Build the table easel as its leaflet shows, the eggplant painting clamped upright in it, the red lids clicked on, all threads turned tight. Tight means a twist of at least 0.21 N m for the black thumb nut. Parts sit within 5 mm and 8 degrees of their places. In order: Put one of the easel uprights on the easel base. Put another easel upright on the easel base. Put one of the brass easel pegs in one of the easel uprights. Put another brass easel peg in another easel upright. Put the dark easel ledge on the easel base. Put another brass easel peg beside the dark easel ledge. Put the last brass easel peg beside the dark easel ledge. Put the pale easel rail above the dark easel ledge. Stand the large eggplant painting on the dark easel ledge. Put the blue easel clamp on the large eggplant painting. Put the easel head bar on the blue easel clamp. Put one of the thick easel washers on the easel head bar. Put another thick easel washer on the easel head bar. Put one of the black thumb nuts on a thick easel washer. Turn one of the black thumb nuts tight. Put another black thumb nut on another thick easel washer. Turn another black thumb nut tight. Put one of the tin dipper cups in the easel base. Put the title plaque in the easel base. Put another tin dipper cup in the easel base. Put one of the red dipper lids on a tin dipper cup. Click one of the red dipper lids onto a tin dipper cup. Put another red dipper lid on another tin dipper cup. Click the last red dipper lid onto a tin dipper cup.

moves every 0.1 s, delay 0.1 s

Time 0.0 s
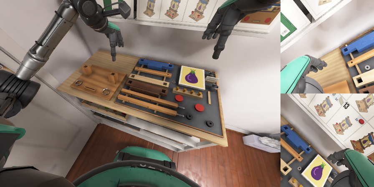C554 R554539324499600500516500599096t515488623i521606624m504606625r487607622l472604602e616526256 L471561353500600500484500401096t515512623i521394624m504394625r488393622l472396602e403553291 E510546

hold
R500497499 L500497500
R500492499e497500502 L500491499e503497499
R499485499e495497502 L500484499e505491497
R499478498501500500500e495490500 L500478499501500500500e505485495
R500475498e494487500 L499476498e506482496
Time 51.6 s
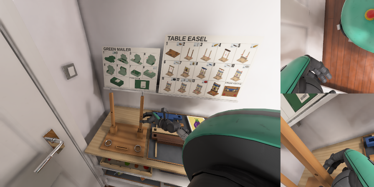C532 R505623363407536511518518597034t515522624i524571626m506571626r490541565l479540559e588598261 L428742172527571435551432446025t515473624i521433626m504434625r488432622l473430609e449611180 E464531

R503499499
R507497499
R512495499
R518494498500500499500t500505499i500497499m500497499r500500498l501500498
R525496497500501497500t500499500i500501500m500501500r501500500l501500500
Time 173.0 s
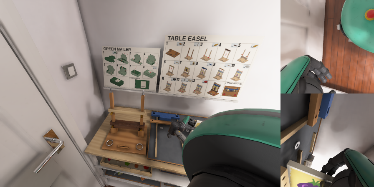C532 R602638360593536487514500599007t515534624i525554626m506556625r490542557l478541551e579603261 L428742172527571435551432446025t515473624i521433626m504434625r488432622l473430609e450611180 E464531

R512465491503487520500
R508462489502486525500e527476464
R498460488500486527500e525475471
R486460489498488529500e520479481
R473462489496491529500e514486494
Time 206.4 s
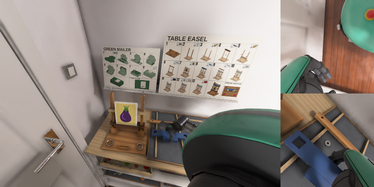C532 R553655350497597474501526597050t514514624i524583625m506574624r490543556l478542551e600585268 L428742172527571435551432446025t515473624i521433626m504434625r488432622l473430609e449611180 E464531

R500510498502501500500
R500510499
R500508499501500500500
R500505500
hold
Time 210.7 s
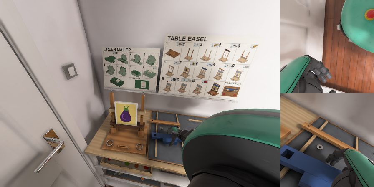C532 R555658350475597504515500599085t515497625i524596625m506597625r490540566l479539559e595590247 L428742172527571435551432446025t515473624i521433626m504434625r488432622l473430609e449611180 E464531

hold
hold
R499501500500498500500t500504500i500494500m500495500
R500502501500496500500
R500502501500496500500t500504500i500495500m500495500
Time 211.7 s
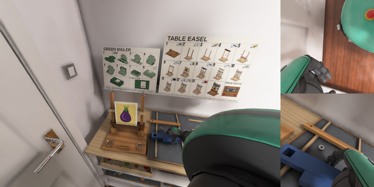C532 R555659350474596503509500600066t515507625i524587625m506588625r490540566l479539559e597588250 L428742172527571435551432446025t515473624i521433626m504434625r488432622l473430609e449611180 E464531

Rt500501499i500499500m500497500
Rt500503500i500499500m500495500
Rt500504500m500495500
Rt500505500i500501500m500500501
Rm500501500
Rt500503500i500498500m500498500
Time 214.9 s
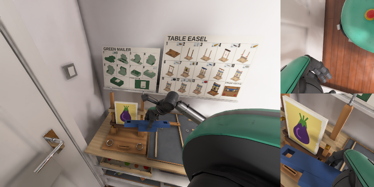C532 R507600339467590472495528596057t515511624i523583626m507583625r490542556l478541551e593582293 L428742172527571435551432446025t515473624i521433626m504434625r488432622l473430609e450611180 E464531

R467451521501500505500e476479550
R468452524501501504500e471480547
R470453527502503503500e464483542
R471455530503504502500e458486537
R472459533504504499500e457481534
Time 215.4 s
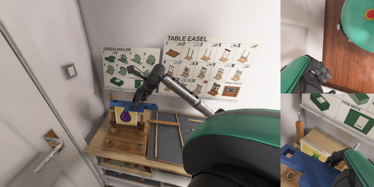C532 R490575351461589475496526597057t515511624i523583626m506583625r490542556l478541551e576572318 L428742172527571435551432446025t515473624i521433626m504434625r488432622l473430609e449611180 E464531

R475465537504506496500e459474531
R480473539504506494500e463474524
R486483538504506493500
R492493532503505494500
R497500525502503496500
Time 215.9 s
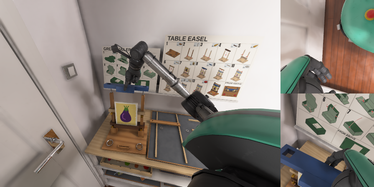C532 R479562371469594483508520598057t515511624i523583626m507583625r490542556l478541551e557561329 L428742172527571435551432446025t515473624i521433626m504434625r488432622l473430609e450611180 E464531

R500502516
R501501509
R501501504
R501500501501500500500
hold
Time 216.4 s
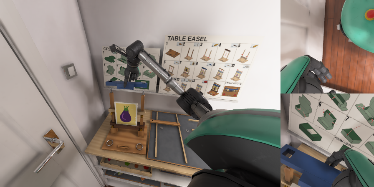C532 R479563377471594485510519598057t515511624i523583626m507583625r490542556l478541551e555560330 L428742172527571435551432446025t515473624i521433626m504434625r488432622l473430609e449611180 E464531

hold
R500501499
R499503499501501501500
R499505498
R499507497
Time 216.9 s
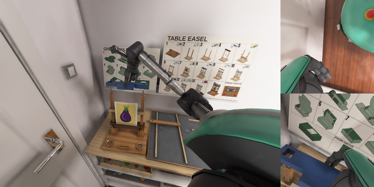C532 R479564377470594486510518598057t515511624i523583626m507583625r490542556l478541551e556561329 L428742172527571435551432446025t515473624i521433626m504434625r488432622l473430609e449611180 E464531

R499510497501500500500
R500513497
R500515497
R500515497
R500515497
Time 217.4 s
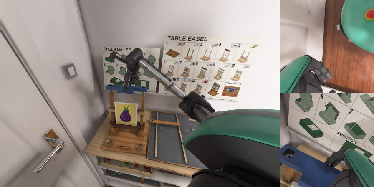C532 R478571376470595487511517598057t515511624i523583626m507583625r490542556l478541551e559565327 L428742172527571435551432446025t515473624i521433626m504434625r488432622l473430609e449611180 E464531

R500513497
R499512497
R499510497
R500510497
R500510498
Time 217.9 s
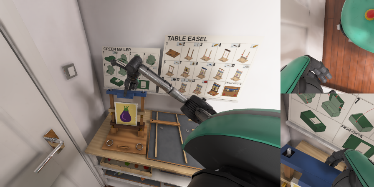C532 R478578374470595487511517598057t515511624i523583626m507583625r490542556l478541551e561567326 L428742172527571435551432446025t515473624i521433626m504434625r488432622l473430609e449611180 E464531

R500510498
R500509498
R500509498
R500510498
R500510498
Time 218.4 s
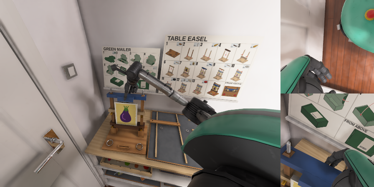C532 R478584373470595487511517598057t515511624i523583626m507583625r490542556l478541551e563570324 L428742172527571435551432446025t515473624i521433626m504434625r488432622l473430609e449611180 E464531

R500509498
R500506498
R500503499
R500501499
hold
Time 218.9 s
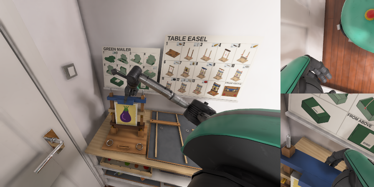C532 R478588372470595487511517598057t515511624i523583626m507583625r490542556l478541551e563571323 L428742172527571435551432446025t515473624i521433626m504434625r488432622l473430609e449611180 E464531

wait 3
R500500500t500510499i500496499m500495499
Rt499500500i500499500m500499500
Rt500499500i500501500m500501500
Rt500499500i500502500m500502500
Rt500499500i500502500m500502500
Rt500498500i500503500m500503500
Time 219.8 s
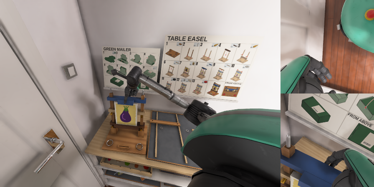C532 R478588372470595487511517598061t515509624i524586626m507585626r490542556l478541551e563571323 L428742172527571435551432446025t515473624i521433626m504434625r488432622l473430609e449611180 E464531

Rt500491500i500508500m500507500r500500503l500500502
Rt500490500i500509500m500509500r500499504l500499503
Ri500506500r500497504l501498506
Rr500499505l500499504
Rr500500504l500500503
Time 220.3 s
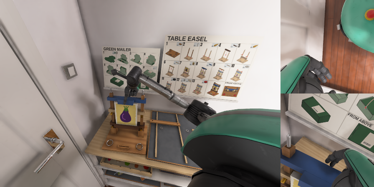C532 R478588372470595487511517598081t515499624i524595626m507595626r490540561l479540555e563571323 L428742172527571435551432446025t515473624i521433626m504434625r488432622l473430609e449611180 E464531

Rr500501503l500500502
Rr500500502
Rr500500502l500500501
Rl500500501
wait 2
R500497500t500506500i500495500m500495500l501499501
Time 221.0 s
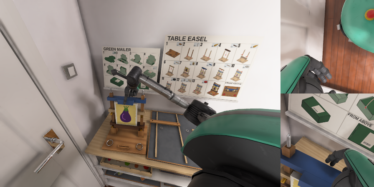C532 R478588372470595487511517598082t515498624i524595626m507595626r490541565l478540559e563571323 L428742172527571435551432446025t515473624i521433626m504434625r488432622l473430609e449611180 E464531

R501494500t500512500i500490500m500489500
R503490499t500512500i500489500m500488500
R504486497t500512500i500489500m500488500
R503483490500500501500t500511500i500502500m500500499
R502482481499500501500t500501500i500501500m500499499
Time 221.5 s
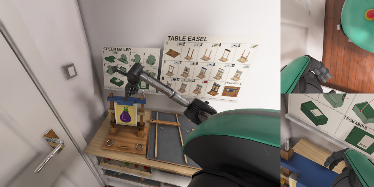C532 R479583371470594487511517598053t515515624i524582626m507583626r490541566l479539560e564569324 L428742171527571435551432446025t515473624i521433626m504434625r488432622l473430609e449611180 E464531

R500482470497500504500t501505500i500496500m500494499r500500499l500501498e507496499
R501484462494500507500t501504499i500493499r500500497l500500497
R507488459490501511500t500501500i500500499m500499501r500500501l500500501
R514493460488501514500t500503500i500498500m500497500l500500502
R522500470489502513500i500495500m500495500
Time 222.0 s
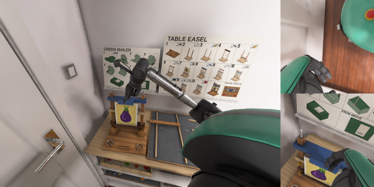C532 R482575351455586476508531595047t515518624i524581625m507579625r490540566l479539559e573570320 L428742172527571435551432446025t515473624i521433626m504434625r488432622l473430609e449611181 E464531

R527506480490502511500t500503500i500495500e548494474
R529509486492501509500t500502500i500495500m500495500e544496470
R531514493496501507500t500499500i500498500m500499500e529517464
R535519501499501504500t500506499i500497500m500497499r500500499l500500499e517532459
R541526508501502501500t500501500i500498500m500499500l501500500
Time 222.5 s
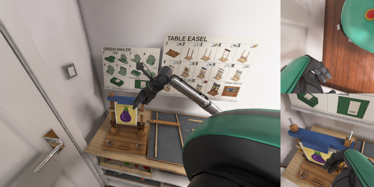C532 R498581345442575469505541591037t515522624i524574625m507573625r490541566l478539560e592575302 L428742172527571435551432446025t515473624i521433626m504434625r488432622l473430609e449611180 E464531

R545530514503502498500t500504500i500498500m500498500l500500499
R545534518505502496500t500498500i500500501m500501500l501500500e505525459
R544536521506502495500i500499500m500500501e502520464
R541538523507502494500r500500501l500500501
R540538525507501493500
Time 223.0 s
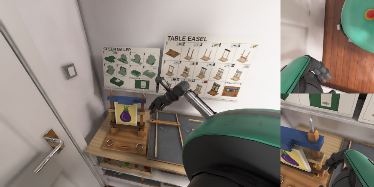C532 R521599355445581479511532594035t515522624i524571625m507572626r490541566l479539559e595587281 L428742172527571435551432446025t515473624i521433626m504434625r488432622l473430609e449611180 E464531

R538539526508501492500
R536540526508500492500m500500499
R534540527508500491500
R533541528508500491500
R531542529508500491500
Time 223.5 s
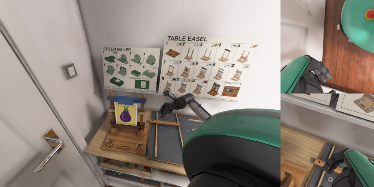C532 R542620370457590491515517597035t515522624i524571625m507571625r490541566l479539560e596588275 L428742172527571435551432446025t515473624i521433626m504434625r488432622l473430609e449611180 E464531

R529543530508500491500e498501504
R526543528508500491500e497501508
R522542526507499492500e494503509
R517536521505499493500
R512529516504499494500
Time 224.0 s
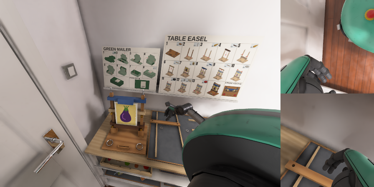C532 R555642384471596501515503599035t515522624i524571625m507572625r490541566l479539560e594589279 L428742172527571435551432446025t515473624i521433626m504434625r488432622l473430609e449611180 E464531

R507521510503500496500
R502513505
R500506502
hold
hold
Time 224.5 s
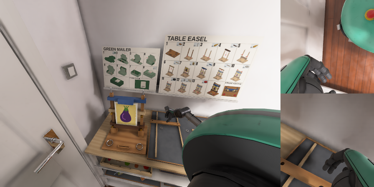C532 R558649387474596504515500599035t515522624i524571625m507572625r490541566l479539560e592590281 L428742172527571435551432446025t515473624i521433626m504434625r488432622l473430609e449611180 E464531

R499504499
R499509499
R499514499500501499500
R499518499
R498518499
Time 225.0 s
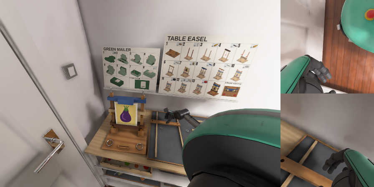C532 R557654387475597504516500599035t515522624i524571625m507572625r490541566l479539560e590592280 L428742172527571435551432446025t515473624i521433626m504434625r488432622l473430609e449611180 E464531

R500515500
R500509500
R500505500
hold
hold
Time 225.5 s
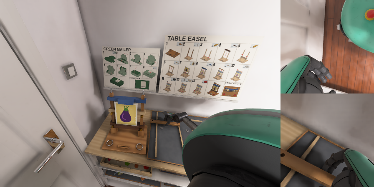C532 R557659387475597504516500599035t515522624i524571625m507572625r490541566l479539560e588594281 L428742172527571435551432446025t515473624i521433626m504434625r488432622l473430609e449611180 E464531

hold
Rt500504500i500496500m500496500
hold
Ri500496500m500496500
Rt500503500i500495500m500496500
Rm500496500
Rt500503500i500495500m500496500
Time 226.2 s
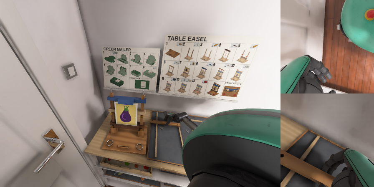C532 R557659387475597504516500599025t515526624i524565625m507566625r490541566l479539560e588594281 L428742172527571435551432446025t515473624i521433626m504434625r488432622l473430609e449611180 E464531

Rt500498500i500501500m500498500
Rt500506499i499497499m500498499r500500499l500500499
Rt501514497i499494498m499495498r500500497l500500497
Rt501519495i499491497m499493497l501500497
Rr500500497
Rt501518495i499490497m500491497r500500497l501501498
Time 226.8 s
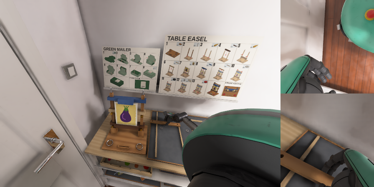C532 R557659387475597504516500599021t515528624i524564625m506564625r490541563l479539557e588594281 L428742172527571435551432446025t515473624i521433626m504434625r488432622l473430609e449611180 E464531

Rr500500497l501500498
Rr500500497l500500498
Rt502518495r500500497l500500498
R500498500
R500496500m499492497r500501497l500501498
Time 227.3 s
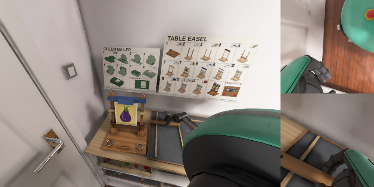C532 R557659387475597504516500599021t515528624i524563625m507564625r490540559l479540554e588594281 L428742172527571435551432446025t515473624i521433626m504434625r488432622l473430609e449611180 E464531

R500491499
R500485498
R499480492499499501500r499501499l500501498
R499476483497499502500
R498474472496498503500
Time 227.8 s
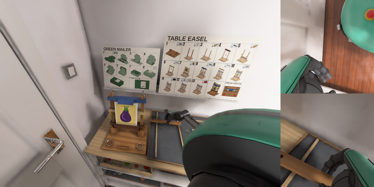C532 R557651383474596502515502599021t515528624i524563625m506564625r490542557l478541551e592591277 L428742172527571435551432446025t515473624i521433626m504434625r488432622l473430609e449611180 E464531

R495474462494497504500r500501499
R490474455493497506500
R484473453492497507500
R477471455492496507500
R471469459493496507500e507493481
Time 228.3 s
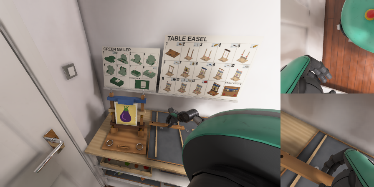C532 R550636360464593490509514599021t515528624i524563625m506564625r490543556l478542551e599587262 L428742172527571435551433446025t515473624i521433626m504434625r488432622l473430609e449611180 E464531

R466467465494497507500e505495488
R461465470495497507500e502498496
R457463476496497507500
R455462481497497506500
R453462486497498505500
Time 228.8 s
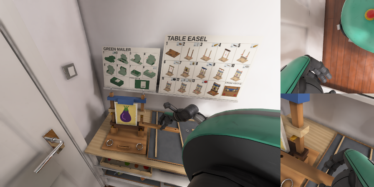C532 R528616344455587481502522597021t515528624i524563625m506564625r490543556l478542551e600586262 L428742172527571435551432446025t515473624i521433626m504434625r488432622l473430609e450611180 E464531

R452462491498499505500
R452462496499499505500
R452462499499499504500
R452462503500499503500e488485560
R454462507e484478563
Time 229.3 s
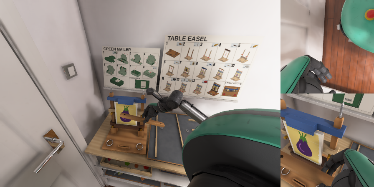C532 R502596342449583478498524597021t515528624i524563625m506564625r490543556l478542551e595584288 L428742172527571435551432446025t515473624i521433626m504434625r488432622l473430609e449611180 E464531

R458464510e482470561
R464468514501501500500e479471552
R469470516e475477542
R472470519501501498500
R473468525501502495500
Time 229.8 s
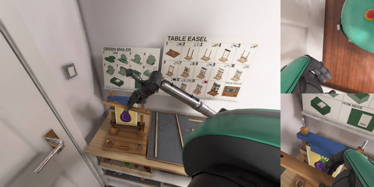C532 R483579349451585480500523597021t515528624i524563625m506564625r490543556l478542551e581571315 L428742172527571435551432446025t515473624i521433626m504434625r488432622l473430609e449611180 E464531

R476466532502502493500
R483468539502502490500
R493472542502503488500
R501480541502503489500
R506489538502503491500
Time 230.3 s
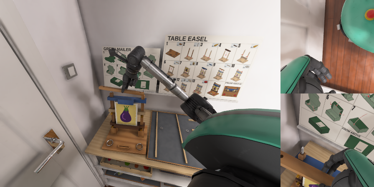C532 R477564369467593483508520598021t515528624i524563625m506564625r490543556l478542551e558563328 L428742172527571435551432446025t515473624i521433626m504434625r488432622l473430609e450611180 E464531

R507497531501502494500
R506501522501501497500
R503502513
R502501507
hold
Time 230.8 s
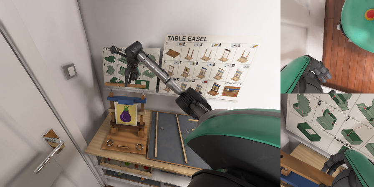C532 R479565380473595485511519598021t515528624i524563625m506564625r490543556l478542551e554560330 L428742172527571435551432446025t515473624i521433626m504434625r488432622l473430609e449611180 E464531

hold
hold
R501501500
R502502500
R503504499
R504505499499500500500
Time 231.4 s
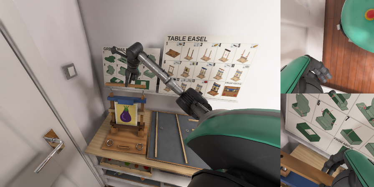C532 R480565380473595485511518598021t515528624i524563625m506564625r490543556l478542551e555561329 L428742172527571435551432446025t515473624i521433626m504434625r488432622l473430609e449611180 E464531

R504504499
R503503499t503518495
hold
hold
hold
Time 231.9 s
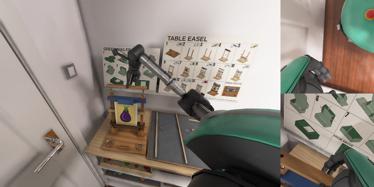C532 R481567380473595484511519598021t516528624i524563625m506564625r490543556l478542551e557561329 L428742172527571435551432446025t515473624i521433626m504434625r488432622l473430609e449611180 E464531

R500501500500500499500
R500502500
R500504500
R501506499500499500500
R501507498
